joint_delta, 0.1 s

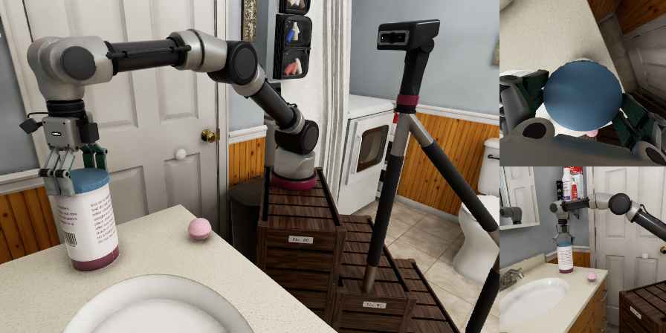R joints -52 47 48 0 84 52, 758 448 198, 0 2 -100, 0 -100 -2, 110. Camera 356 990 477, 7 -92 -38, -100 -8 3

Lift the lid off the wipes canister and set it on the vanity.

R498504472493527503490
